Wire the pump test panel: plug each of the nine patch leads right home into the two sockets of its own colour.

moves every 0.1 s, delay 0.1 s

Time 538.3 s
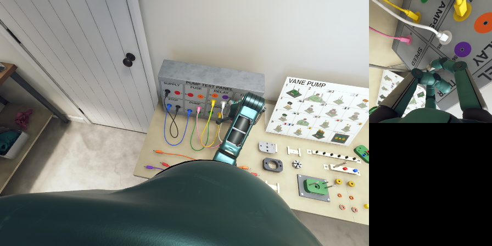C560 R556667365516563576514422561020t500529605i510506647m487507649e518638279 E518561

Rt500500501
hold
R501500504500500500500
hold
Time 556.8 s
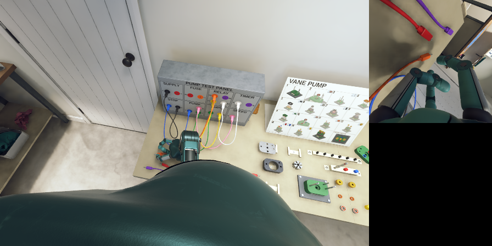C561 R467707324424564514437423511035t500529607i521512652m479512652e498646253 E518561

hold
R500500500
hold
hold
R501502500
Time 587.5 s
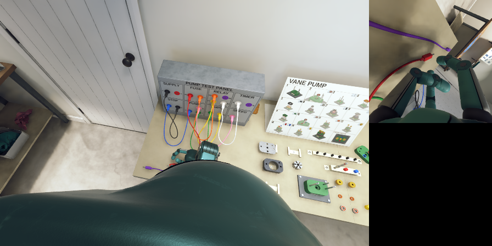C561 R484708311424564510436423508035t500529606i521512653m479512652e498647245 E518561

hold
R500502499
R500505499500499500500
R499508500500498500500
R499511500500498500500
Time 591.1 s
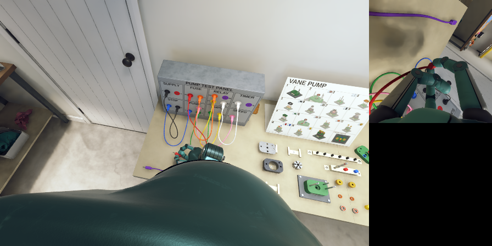C561 R490697318434563540446423533020t500529605i513507650m490506648e496647239 E518561

R501480513500518501500
R497479515500519500500
R494478518500519500500
R491477520501519501500
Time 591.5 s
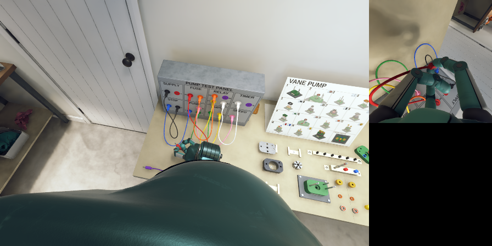C561 R490689324447563557457422546020t500529605i513507650m490506648e495647236 E518561

R488477521501519501500
R486477519501519501500
R484478519501518501500
R482478518500518500500
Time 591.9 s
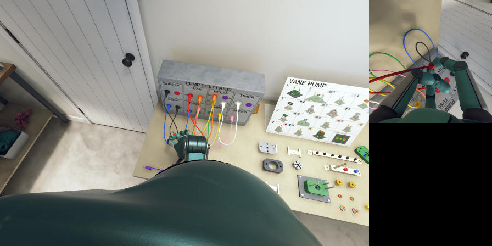C561 R486679332464562570471421555020t500529605i513507650m490506648e497647238 E518561

R480479518500519500500
R481481520500519501500
R486484524500519501500
R493487530500519500500
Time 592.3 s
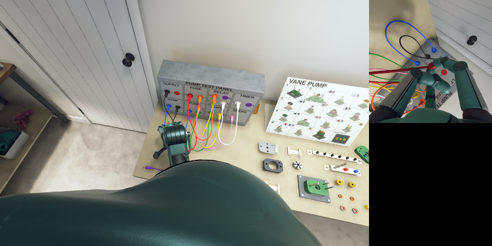C561 R479671341483562577487421560020t500529604i513507650m490506648e497647245 E518561

R500491537500519500500
R506495542500518500500
R509497542499517500500
R510497539499515501500
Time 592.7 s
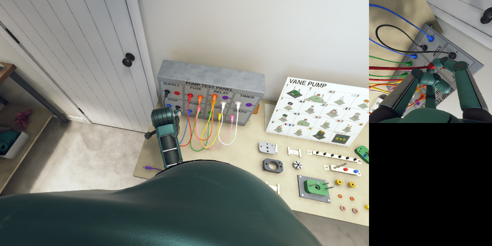C561 R480668356505562578503422562020t500529605i513507650m490506648e493645261 E518561

R509497532500511501500
R507498524500507500500
R504499515500504500500
R502499510
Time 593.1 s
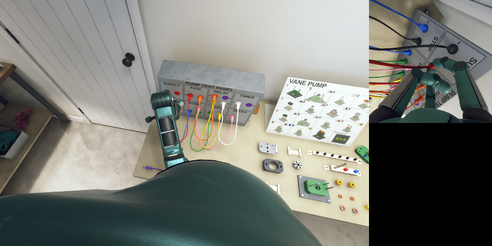C561 R483667368516563576513422561020t500529605i513507650m490506648e490641274 E518561

R501500506
R501500504
hold
hold
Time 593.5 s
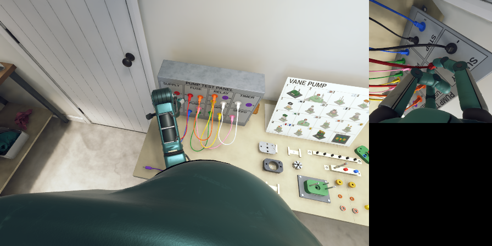C561 R484667371516563576513422561020t500529605i513507650m490506648e490640277 E518561

hold
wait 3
R501500502500501499500
R501500503
R500500503
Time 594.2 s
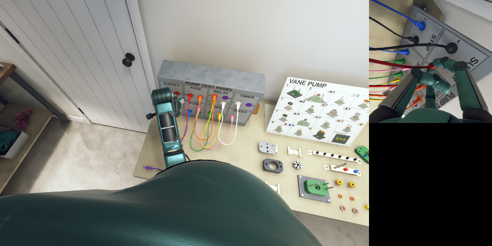C561 R484667371517562576513422561020t500529605i513507650m490506648e490640277 E518561

R500500503
R501500505
R502500506
R502500506
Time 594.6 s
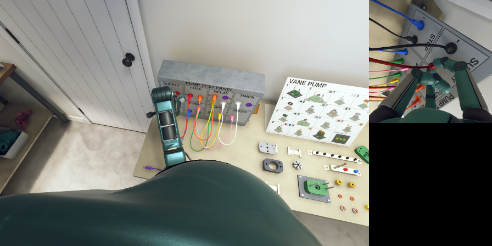C561 R485667373517562576513422561020t500529605i513507650m490506648e490639278 E518561

R501499506
R501499506
R501500506
R502500507
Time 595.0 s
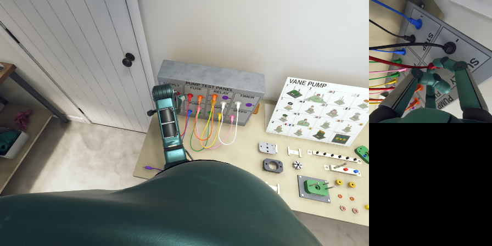C561 R485667375517563576513422561020t500529605i513507650m490506648e490638281 E518561

R502500508
R502501509
R502500509
R502500510
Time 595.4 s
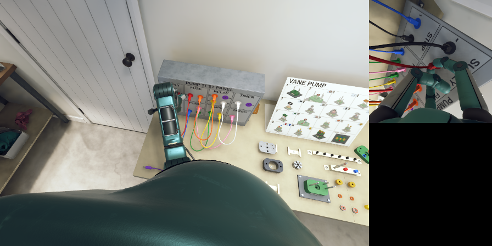C561 R486667377517563576513422561020t500529605i513507650m490506647e490638283 E518561

R502500512
R503500514
R503501515
R503500515
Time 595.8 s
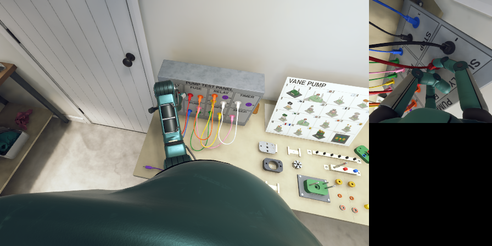C560 R486667379517563576513422562020t500529605i513507649m490506647e490637285 E518561

R500501503500500500500
Rt500500501
R501501504
Rt500500502
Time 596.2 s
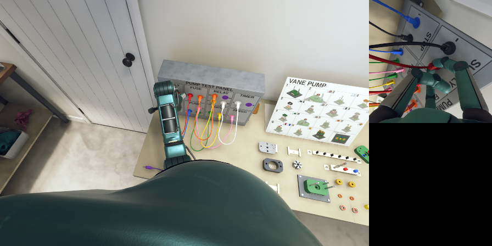C561 R486668378517563576513423562020t500529605i513507649m490506647e490637284 E518561

hold
hold
R500500501501500500500
R500499498
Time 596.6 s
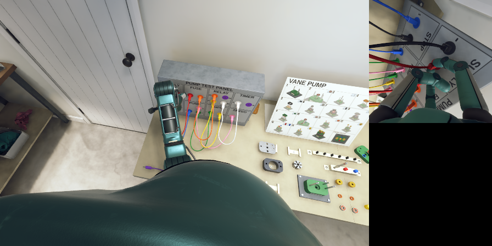C561 R486667378517563576513422562020t500529607i513507649m490506647e490637284 E518561

R500500497
hold
hold
hold
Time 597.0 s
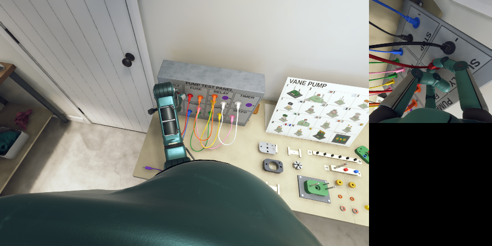C561 R486667377517562576513422561021t500529607i513507650m490506647e490638282 E518561

Ri499499497m500500497
Ri509505499m491505499
Ri509505498m491505498
Ri509505498m491505498
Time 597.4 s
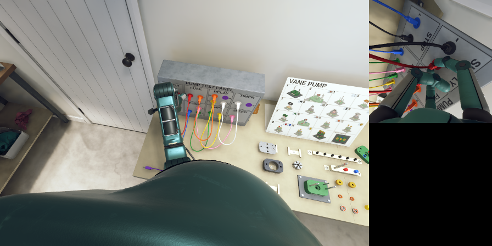C561 R486667377517563576513422561027t500529607i517510648m486508646e490638282 E518561

Ri505503502m492505503
Rt500500498i500500504m497502505
Ri497498504m502499504
Ri497498502m502499503
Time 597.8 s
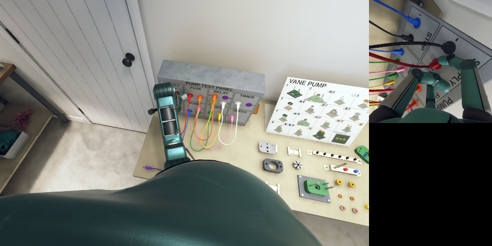C561 R486667377517562576513422561038t500529606i523513651m478513649e490638282 E518561

Ri498499501m501499503
hold
Rt500500501
hold
R500499500t500500501
R499497497t500500501
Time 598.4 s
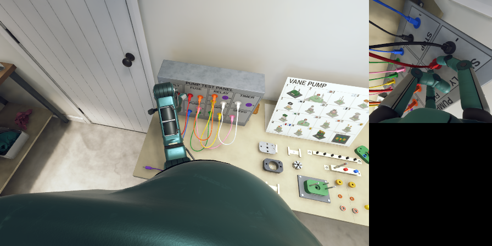C561 R486667377517563576513422561035t500529606i521512652m479512653e490638282 E518561

R498496493500501500500
R496497483500503500500
R494498475501505500500
R492502464502509500500
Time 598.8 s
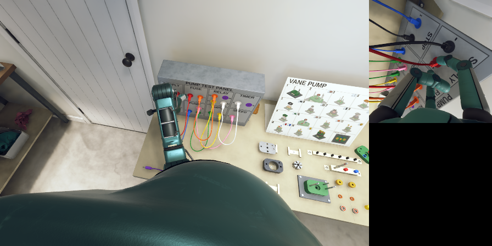C561 R485666373518562576514422561035t500529606i521512652m480512653e490639280 E518561

R491507457502512499500
R494513452502515499500
R500516452501517499500
R511516456501518500500
